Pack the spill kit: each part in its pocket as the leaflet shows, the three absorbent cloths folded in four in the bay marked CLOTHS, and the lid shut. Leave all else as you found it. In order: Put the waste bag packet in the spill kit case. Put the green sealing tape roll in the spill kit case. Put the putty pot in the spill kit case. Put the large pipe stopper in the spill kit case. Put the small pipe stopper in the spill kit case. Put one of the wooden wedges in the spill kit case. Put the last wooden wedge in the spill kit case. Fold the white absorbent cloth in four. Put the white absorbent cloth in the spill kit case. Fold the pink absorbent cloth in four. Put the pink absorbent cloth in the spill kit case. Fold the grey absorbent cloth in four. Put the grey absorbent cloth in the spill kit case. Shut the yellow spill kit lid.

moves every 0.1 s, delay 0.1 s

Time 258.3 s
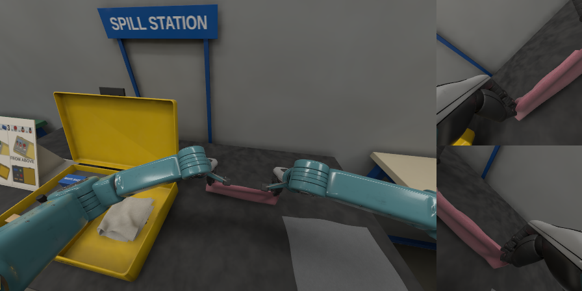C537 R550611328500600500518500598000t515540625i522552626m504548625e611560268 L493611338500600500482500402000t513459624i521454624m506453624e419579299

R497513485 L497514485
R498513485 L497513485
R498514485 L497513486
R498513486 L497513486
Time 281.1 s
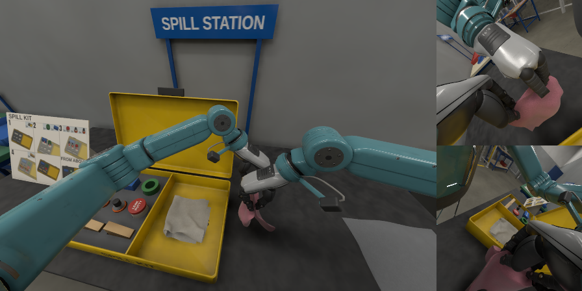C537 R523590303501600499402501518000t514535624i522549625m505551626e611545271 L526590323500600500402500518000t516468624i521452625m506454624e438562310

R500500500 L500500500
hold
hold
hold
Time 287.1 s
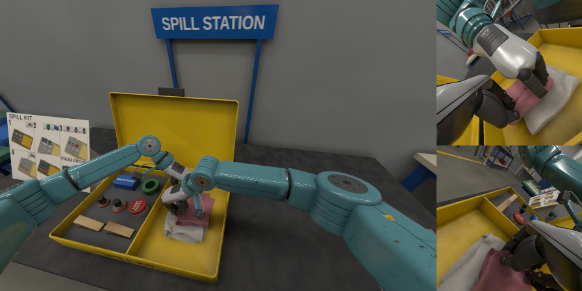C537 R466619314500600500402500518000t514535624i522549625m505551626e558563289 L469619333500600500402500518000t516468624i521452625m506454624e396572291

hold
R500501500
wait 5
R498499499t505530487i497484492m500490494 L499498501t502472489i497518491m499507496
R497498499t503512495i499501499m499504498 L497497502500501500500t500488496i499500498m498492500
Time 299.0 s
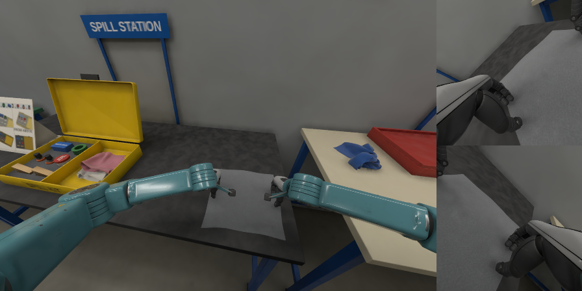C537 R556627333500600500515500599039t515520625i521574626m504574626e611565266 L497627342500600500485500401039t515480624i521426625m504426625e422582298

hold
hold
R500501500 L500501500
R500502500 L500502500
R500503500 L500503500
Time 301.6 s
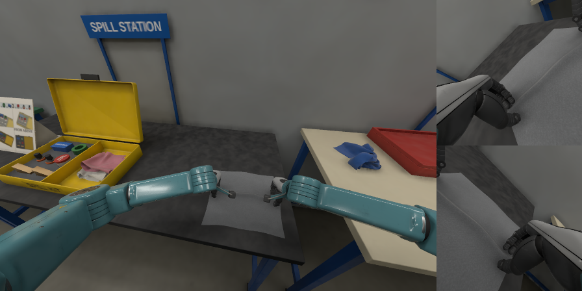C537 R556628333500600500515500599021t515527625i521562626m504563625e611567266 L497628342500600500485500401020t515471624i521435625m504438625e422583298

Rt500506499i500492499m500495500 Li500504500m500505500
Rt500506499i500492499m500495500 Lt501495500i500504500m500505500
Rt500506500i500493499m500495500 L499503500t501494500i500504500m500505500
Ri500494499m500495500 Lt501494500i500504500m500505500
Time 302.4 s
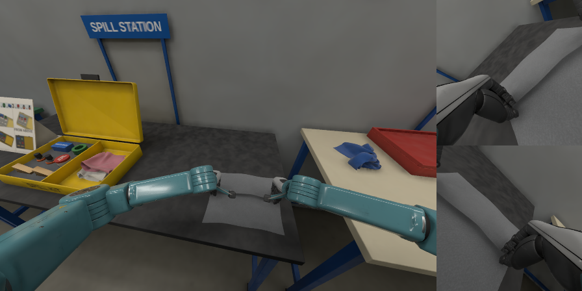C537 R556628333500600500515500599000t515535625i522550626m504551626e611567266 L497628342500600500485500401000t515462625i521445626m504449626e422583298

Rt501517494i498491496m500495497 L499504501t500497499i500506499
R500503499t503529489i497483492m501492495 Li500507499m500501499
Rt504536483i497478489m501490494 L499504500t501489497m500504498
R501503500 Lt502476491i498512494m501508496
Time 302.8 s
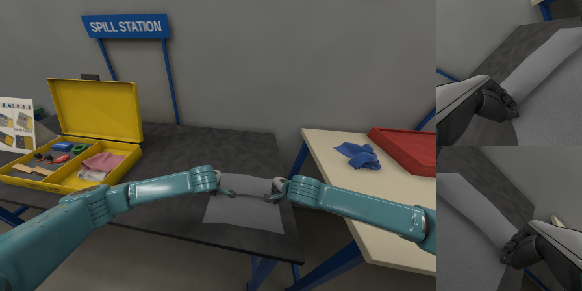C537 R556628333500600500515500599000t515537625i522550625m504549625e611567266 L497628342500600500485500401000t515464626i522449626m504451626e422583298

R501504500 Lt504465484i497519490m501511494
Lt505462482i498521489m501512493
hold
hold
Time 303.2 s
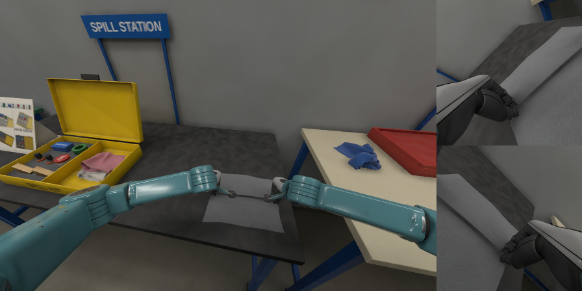C537 R556628333500600500515500599000t515538625i522549625m504548624e611567266 L497628342500600500485500401000t515462625i521449626m506452626e422583298

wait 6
R501505499
L499504501
R501504499
hold
hold
hold
hold
hold
L499503501
hold
hold
R501502500 L499501500
R501500500 L499498500
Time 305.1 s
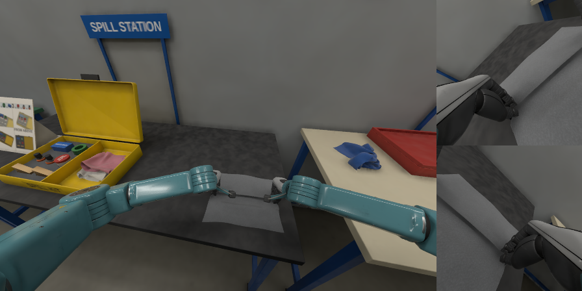C537 R556628333500600500515500599000t515538625i522549625m504548624e611567266 L497628342500600500485500401000t515461625i521448626m505452626e422583298

R501494500 L500492501
R501487500 L500485501
R500482500 L500481500
R500480500 L499480501
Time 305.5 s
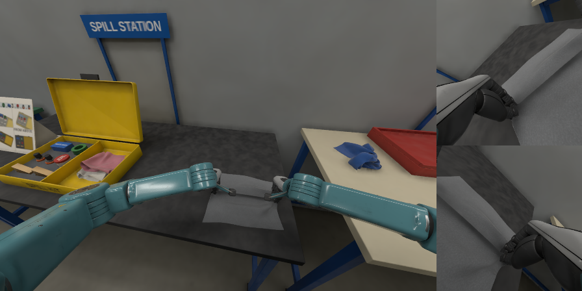C537 R556626333500600500515500599000t515538625i522549625m504548624e611566266 L497625341500600500485500401000t515461625i521448626m505452626e422582298

R500479500 L500479501
R501479501 L500478500
R501479501 L500478500
R500480500 L501479501
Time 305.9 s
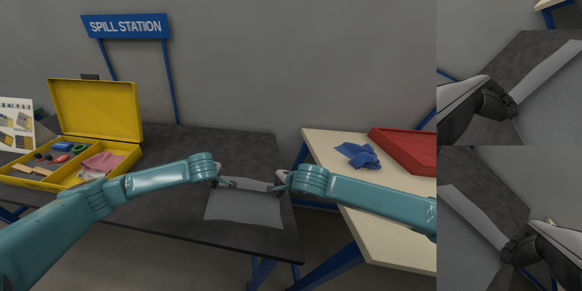C537 R556617333500600500515500599000t515538625i522549625m504548624e612562266 L497616342500600500485500401000t515461625i521448626m505452626e422579300

R500479501e502487503 L501479501
R500479502 L500478502e501487507
R500479504 L500479504
R500480506 L501480507
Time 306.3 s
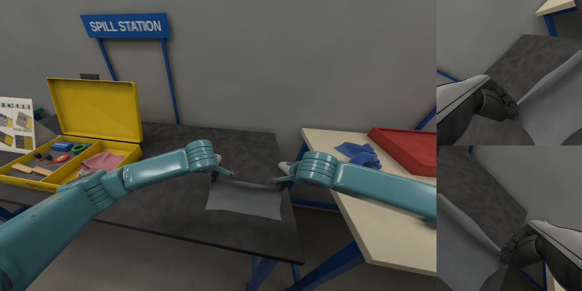C537 R556608333500600500515500599000t515538625i522549625m504548624e613557267 L497607342500600500485500401000t515461625i521448626m505452626e423575303

R501482508 L502482510500501500500
R501483511 L502483513
R502485514 L502485515
R502487516 L502488518
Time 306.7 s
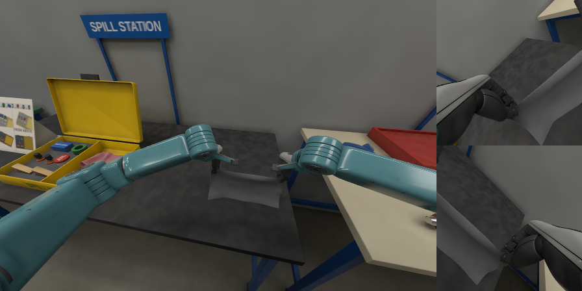C537 R556600337500600500515500599000t515538625i522549625m504548624e612553269 L498599346500600500484500401000t515461625i521448626m505452626e425570305

R502490518500501500500 L503491519
R502492519 L503493520500501500500
R502493520 L502494521
R502494520 L502494521
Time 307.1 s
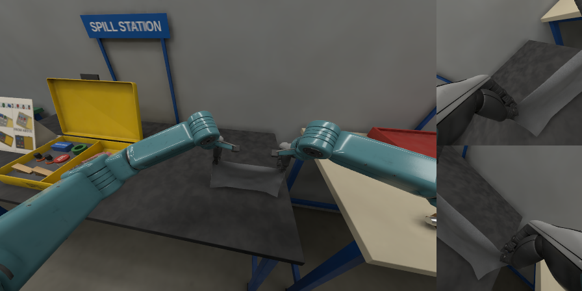C537 R557595344500600499516501599000t515538625i522549625m504548624e609551272 L499594354500600500484500401000t515461625i521448626m505452626e428567307

R503495520 L503495521
R503495520501501500500 L503495521
R502495520 L503495520501501500500
R502495519500501500500e489493509 L502495520
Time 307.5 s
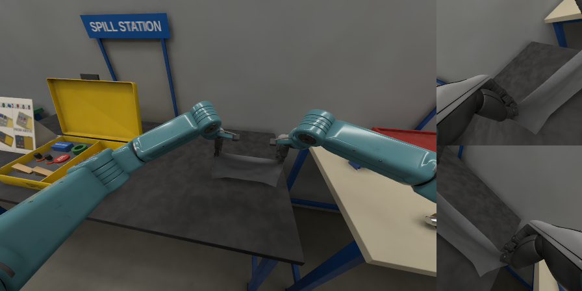C537 R558593353500600500517500599000t515538625i522549625m504548624e605550276 L500592363500600500483500401000t515461625i521448626m505452626e432564309

R502495517 L502495517
R502496513 L502497514500500500500
R501498508 L501498509
R501498506 L501498505
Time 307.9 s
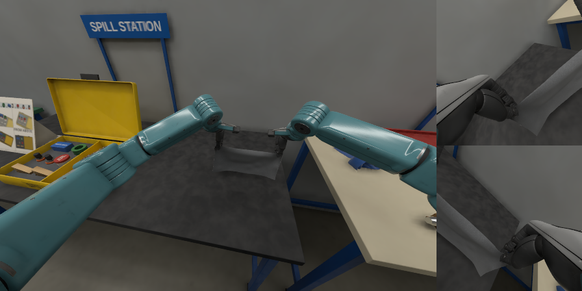C537 R559591360500600499517501598000t515538625i522549625m504548624e601548279 L501590371500600500482500402000t515461625i521448626m505452626e436561310

R500499503
L500500501
hold
hold
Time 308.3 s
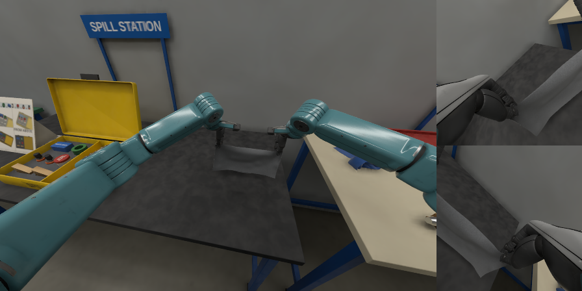C537 R559590362500600499517500598000t515538625i522549625m504548624e600548279 L501590372500600500482500402000t515461625i521448626m505452626e437561310

hold
hold
hold
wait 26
R500502499 L500502499
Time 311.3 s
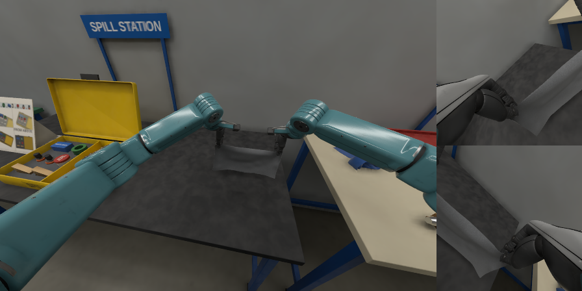C537 R559590361500600500517500598000t515538625i522549625m504548624e600548279 L501590372500600500482500402000t515461625i521448626m505452626e437561310

R499504497 L499504497
R498507494 L498507495
R498510492501501500500 L498510493e491504498
R497512489 L497512489501501500500
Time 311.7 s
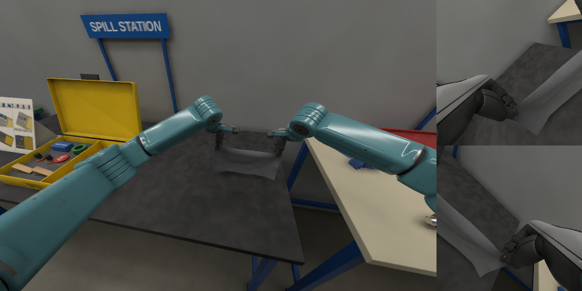C537 R558592360500600500518500598000t515538625i522549625m504548624e601549279 L501592371500600500483500402000t515461625i521448626m505452626e436562310

R497512486502500500500 L497513486
R496511484 L496512484501500499500
R496510483502500499500 L497510483502500499500
R497510483502500499500 L497510483503500500500
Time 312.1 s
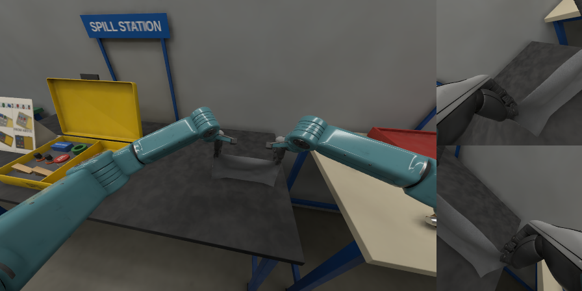C537 R557597354500600503518497598000t515538625i522549625m504548624e604552276 L499597364501600502482502402000t515461625i521448626m505452626e431566308

R497510483503500500500 L497511483503500500500
R498512483503500500500 L497511483502500499500
R497512484503500499500 L496512484502500499500
R497513484502500499500e505505494 L497513484503500500500
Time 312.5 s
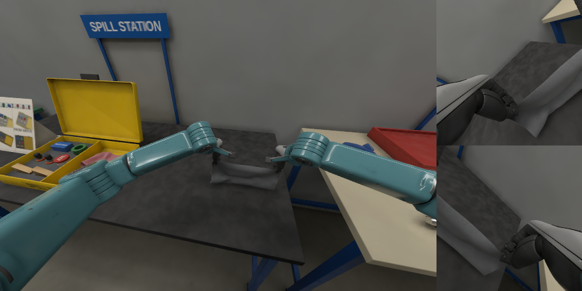C537 R556602347501600507518493598000t515538625i522549625m504548624e608555272 L498602357502600507482507402000t515461625i521448626m505452626e426570306

R497513485503500500500e506505493 L497513485503500500500
R497513485503500500500 L498513485503500500500
R497513485503500499500 L497513485503500500500
R498513485503500499500 L497514485503500499500
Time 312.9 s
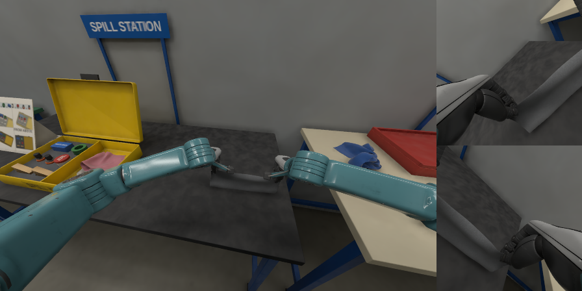C537 R554607340502599512518488598000t515538625i522549625m504548624e610558269 L497607351502599511482511402000t515461625i521448626m505452626e422575303

R498514485503500499500 L497513485503500499500
R497513485503500499500 L498513485503500500500
R497513485503500500500 L497514485503500500500
R497514485503500500500 L497514485503500499500
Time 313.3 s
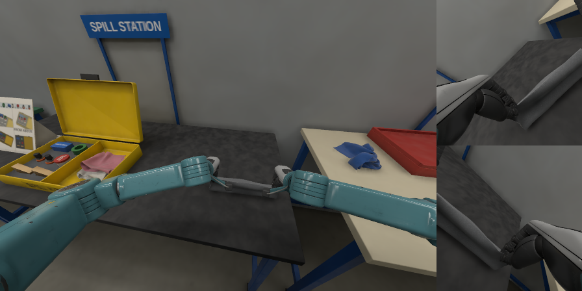C537 R553613334503599516517483597000t515538625i522549625m504548624e612562266 L496613345503599516482516403000t515461625i521448626m505452626e418579299

R497514485503500499500 L497513484503500499500e493507493
R497513485503500499500 L497514485503500500500e493506493
R497513485503500499500 L497513485503500500500
R498514485503500500500 L498513485503500499500
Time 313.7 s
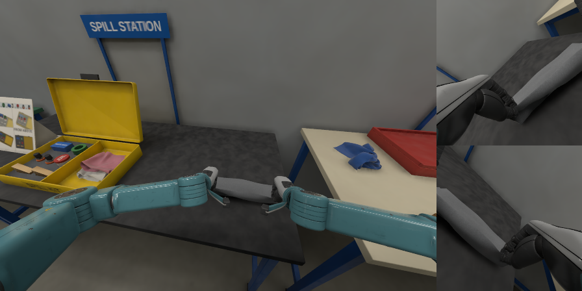C537 R552619328504598521517479596000t515538625i522549625m504548624e613567263 L494619338504598521482521404000t515461625i521448626m505452626e415583296

R498514486503500500500e501508495 L498513486503500499500
R498511488 L498512488502500500500
R498508490502501499500 L498510490502500500500
R499506493 L499506493
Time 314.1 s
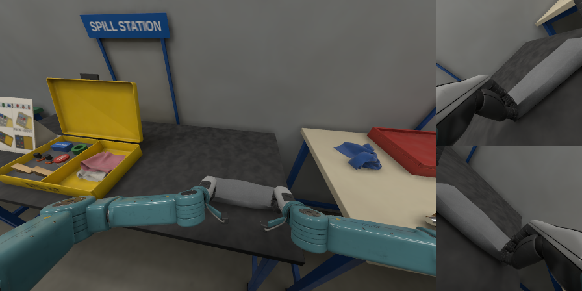C537 R551623322504597525517475595000t515538625i522549625m504548624e613570261 L493624333504597524482525405000t515461625i521448626m505452626e414587292

R499504496 L499503496
L499502499
hold
hold
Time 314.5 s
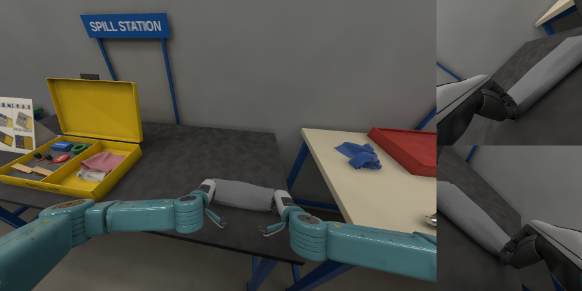C537 R551625321505597526518474595000t515538625i522549625m504548624e613572260 L493625331505597525482526405000t515461625i521448626m505452626e413588291

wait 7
R500500499500499500500t503529486i497482491m501495497 L500500499t503469486i498518491m500509495
R500500498t501510495i499502499m500509500 L500500498501499500500t501490495i500500499m499494499
R499499496t500486500i500522502m500520502 L500500496t500515499i500479501m499480501
R499499495t500477500i500527499m500523501 L500499494t499525500i499479500m499477500
R499498494t500475501i499523499m501517501 L499498494t499526501i499479499m500477500
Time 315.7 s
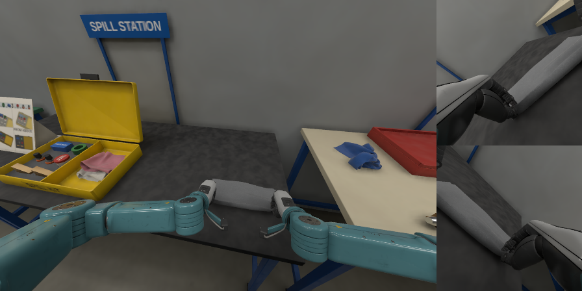C537 R551625320505597525517474595003t515539623i521556626m504557624e613572260 L493625330504596526483526405002t516460624i522443626m504444625e413588290

R499498494t500487500i499511499m500513500 L499497494t500514500m500487499
R499496495499500501500t500496500i500503500m500507500 L499496495499500500500t500504499i500495499
R499494496498500501500 L499495496497500500500i500499500m500499500
R499491498496500501500 L499491498496500501500
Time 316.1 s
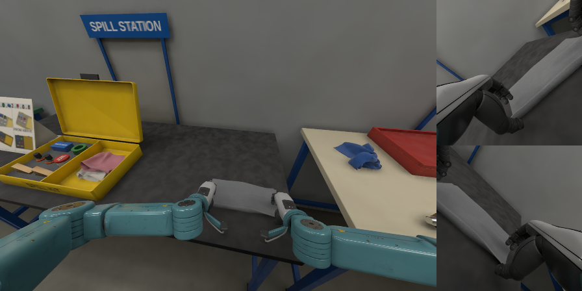C537 R551624317504597525517475595047t515516624i521578625m504577625e614572259 L493624328504597526483526405047t515484624i521422625m504422625e413589290

R500488500494500501500 L500488500494500501500e502490508
R501484502492500501500 L501484502492500501500
R501480504491500501500 L501481504491500502500
R501480506490500502500 L501479506490500502500
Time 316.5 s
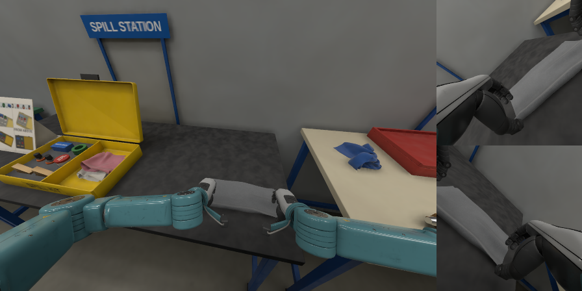C537 R550619317503598517517483597047t515516624i521578625m504578625e614568261 L493619328503598517483518403047t515484624i521422625m504422625e413585293

R501481508490500502500e500481509 L501480508490500502500
R501484508492500502500 L501484508492500501500
R501489506494500501500 L501490506494500501500
R500495503 L501495503496500501500
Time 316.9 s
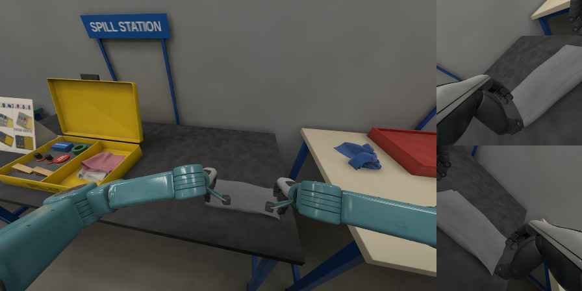C537 R551611319500600504518496598047t515516624i521578625m504578625e614561264 L493611330501600504483504402047t515484624i521422625m504422625e417581297

R500498501499500500500
hold
hold
R500500500499499500500t500498500i500502500m500502500 L500500501500502500500t500503501i500497500m500497500
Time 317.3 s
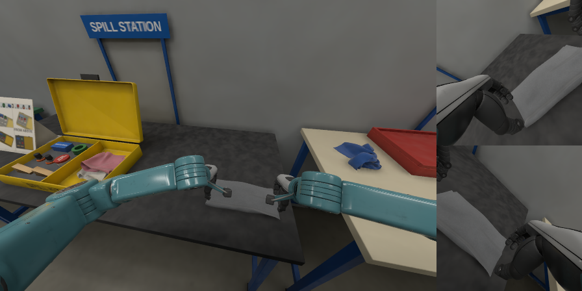C537 R551610320500600500517500598047t515516624i521578625m504578625e614560265 L493610331500600500483500402047t515484624i521422625m504422625e418580298

R500500500499497500500t500493500i500508500m500508500 L500500502500503500500t500508501i500492500m500492500
R500500501500494500500t500490500i500510500m500511500 L500499504500505500500t500510500i500490500m500490500
R500500501500491500500m500508500 L501499505500508500500
R501500500500488500500 L501500507500512500500
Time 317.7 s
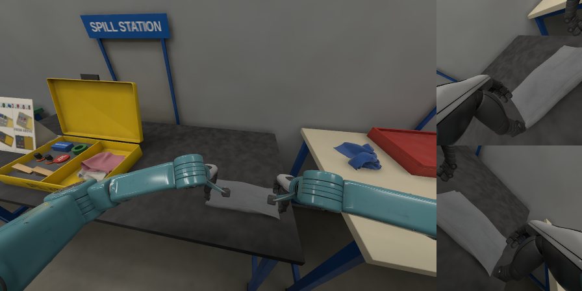C537 R551610320500600500513500599060t515510624i521585626m504585625e615560264 L493610331500600500478500402061t515491625i521415626m504415625e417579298

R501500500500486501500 L501501508500515499500
R500500501500484501500 L502500509500517499500
R500500501500483500500 L502500509501517500500
R500500501500482500500 L502500510501518500500
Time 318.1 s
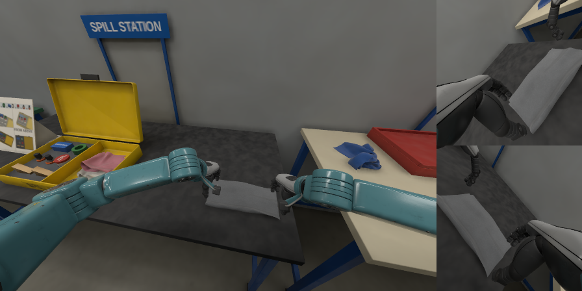C537 R551610320500600500493500600067t515506624i521588625m504588625e618559261 L494610335500600500458500409068t515495624i521412626m504412625e413577298

R501500501500482500500 L501500510500518500500e492490502
R500500501500482501500 L502500510500518500500
R500500501500482501500e505492495 L502500509500518500500
R500500500500482500500 L504500509500518500500
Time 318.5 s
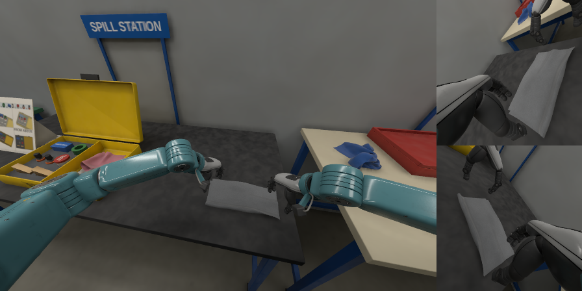C537 R551610321500600500466500594068t515505624i521588625m504588625e621557257 L495610339500600501436500423068t515495624i521412626m504412625e410573299

R500500500500482500500 L507500509500518500500
R498501501500482500500 L510500508500518499500
R495501502500482500500 L512499508500518499500
R491500503500482500500 L514499508500518500500
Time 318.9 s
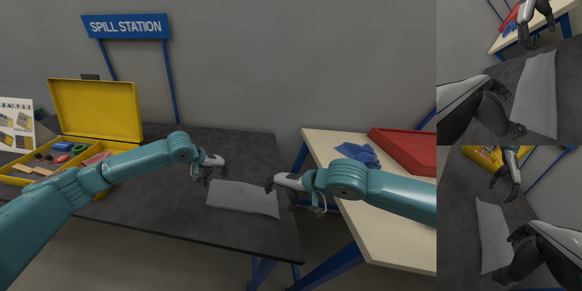C537 R551610321500600500443500582068t515505624i521588625m504588625e622554257 L497610342500600500418500443068t515495624i521412626m504412625e411571300

R490499503500482501500 L516500507500518500500
R488499503500482501500 L516501507500518500500
R486500503500482500500 L515500507500518500500
R486500503500482500500 L515500507500519500500
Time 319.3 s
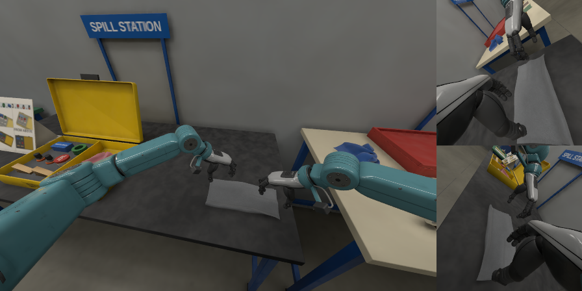C537 R546610322499600500423500564068t515505624i521588625m504588625e619554260 L504610346500600500405500467068t515495624i521412626m504412625e419570304

R487500503500482500500 L515500507501519500500
R486500503500482500500e487500515 L516499506501518500500
R486500503500482500500 L515500504500517500500
R486500503500484500500 L515500502500515500500
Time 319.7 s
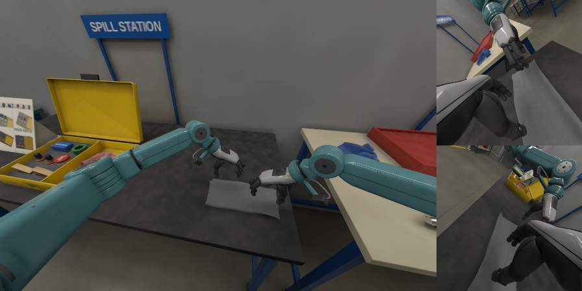C537 R540610323500600499409500541068t515505624i521588625m504588625e614555266 L510610348501600500400501494068t515495624i521412626m504412625e430568307

R486501503500487500500 L515500500500513500500
R486500503501490500500 L514500498501510500500
R486500502500493500500 L513500498501507500500
R486500502500496500500 L513500498500504501500
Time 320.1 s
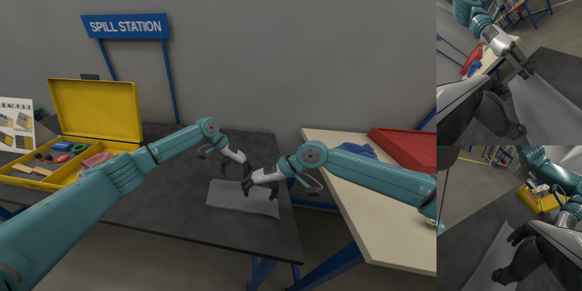C537 R534610325500600500402500522068t515505624i521588625m504588625e608556272 L517610349501600500401501514068t515495624i521412626m504412625e440567308

R486500503 L514500498500502501500
R486502503 L514502498
R487505503500500500500 L513505498
R488509502 L511509498
